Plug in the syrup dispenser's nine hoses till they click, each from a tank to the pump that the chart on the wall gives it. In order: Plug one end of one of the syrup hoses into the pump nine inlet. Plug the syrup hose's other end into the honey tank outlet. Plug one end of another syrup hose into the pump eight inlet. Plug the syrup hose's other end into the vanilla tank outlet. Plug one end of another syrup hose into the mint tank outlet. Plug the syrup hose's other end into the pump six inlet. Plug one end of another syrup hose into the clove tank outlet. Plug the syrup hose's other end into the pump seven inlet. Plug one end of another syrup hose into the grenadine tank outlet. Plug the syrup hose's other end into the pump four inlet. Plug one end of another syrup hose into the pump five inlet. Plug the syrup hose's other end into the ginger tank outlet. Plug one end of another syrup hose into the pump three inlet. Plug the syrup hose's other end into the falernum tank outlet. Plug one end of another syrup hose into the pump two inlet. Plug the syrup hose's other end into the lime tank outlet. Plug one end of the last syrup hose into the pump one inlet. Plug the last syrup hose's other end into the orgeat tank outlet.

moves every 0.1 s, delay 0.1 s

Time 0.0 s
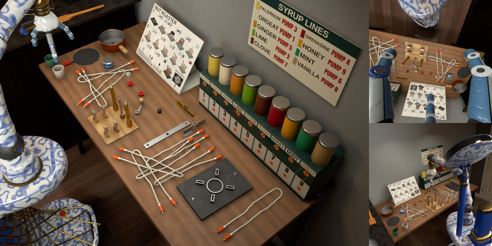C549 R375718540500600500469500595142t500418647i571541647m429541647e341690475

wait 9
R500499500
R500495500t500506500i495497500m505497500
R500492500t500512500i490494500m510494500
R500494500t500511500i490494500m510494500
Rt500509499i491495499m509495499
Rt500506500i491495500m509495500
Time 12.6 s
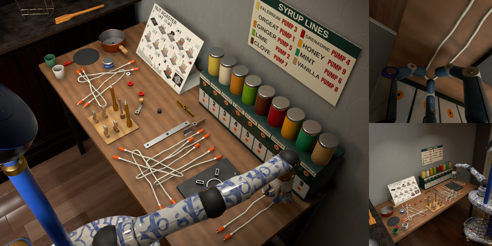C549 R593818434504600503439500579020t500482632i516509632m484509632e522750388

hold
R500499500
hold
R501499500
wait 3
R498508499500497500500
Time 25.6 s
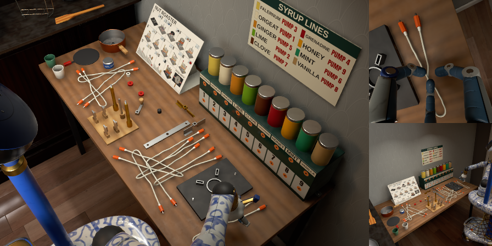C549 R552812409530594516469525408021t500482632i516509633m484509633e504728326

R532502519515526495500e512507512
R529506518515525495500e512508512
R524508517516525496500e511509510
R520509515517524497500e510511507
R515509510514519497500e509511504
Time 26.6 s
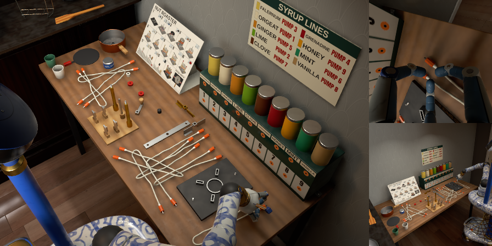C549 R572817422551582526427557463021t500482632i516509633m484509633e514736335

R501501500
R504507502
R508514503500499500500
R508516503
R506516502500499499500
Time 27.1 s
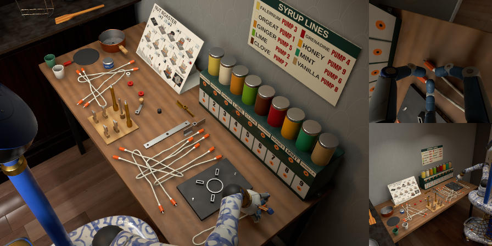C549 R574821423551582526427557462021t500482632i516509633m484509633e515738336

R504515502
R503513501
R501508500
R501505499500500500500m500501501
Rt500505501i495497500m504500501
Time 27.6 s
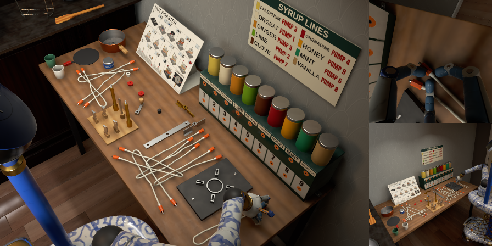C549 R576826424551582528428558462020t500482632i516509633m484507632e518742337

Rt500501500
Rm504500501
Ri495497499m505499500
Rt500499500i495497499m505499500
Ri495497500m505500500
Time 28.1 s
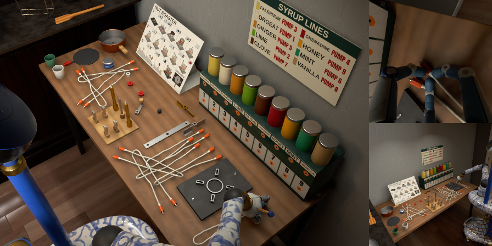C549 R575826424550582528428557462013t500482632i510506633m487505633e518743337

Ri501500500m506500500
R502503499i502501500m506500500
Rt500502500i497499499m503502499
Rt500504499i493497497m505501497
R502501499t500504498i493497496m505500496
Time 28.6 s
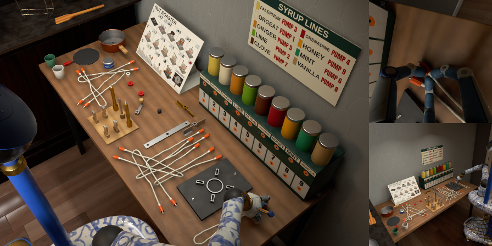C549 R576826424550582528428558462010t500482632i508505633m489503633e518743337

R502498499t500504498
R502494500i494496496e499499499
R501491500
R500490500t500500501i495498498m505500498
R500490500
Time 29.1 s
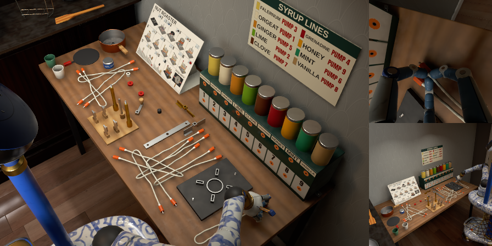C549 R576823424551582527428558462008t500485631i508504633m488503633e517741336

R500493500t500501501i495498497
R500496499m506500497
hold
hold
hold
R506496503500497500500t500504498i491495494m509497494
